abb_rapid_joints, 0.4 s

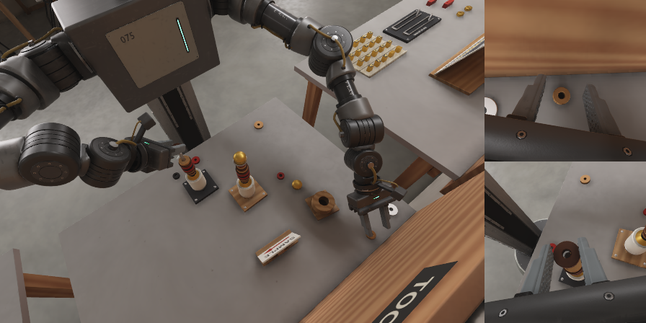R joints 103 46 -100 127 -44 33 -115, 360 -112 266, -36 61 -71, 86 51 0, 31. L joints 78 21 -104 49 -25 -9 -76, 821 231 61, 69 -17 -71, -24 -97 0, 47. Torso joints 686. Base. Camera 788 -123 756, -48 22 -85, 57 81 -11
T_ROB_R: MoveAbsJ [103.3,45.8,-99.9,127.1,-43.9,32.6,-115.0], vmax, fine, tool0;
T_ROB_R: g_MoveTo 31.3;
T_ROB_L: MoveAbsJ [77.8,20.9,-104.1,48.8,-25.0,-8.8,-76.3], vmax, fine, tool0;
T_ROB_L: g_MoveTo 46.9;
Set_torso [686.0];
Set_base [0.0,0.0,0.0];

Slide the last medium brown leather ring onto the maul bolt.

T_ROB_R: MoveAbsJ [102.0,45.7,-100.4,127.0,-43.9,31.3,-116.1], vmax, fine, tool0;
T_ROB_R: g_MoveTo 0.1;
T_ROB_L: MoveAbsJ [77.8,21.0,-104.1,48.9,-25.0,-8.8,-76.3], vmax, fine, tool0;
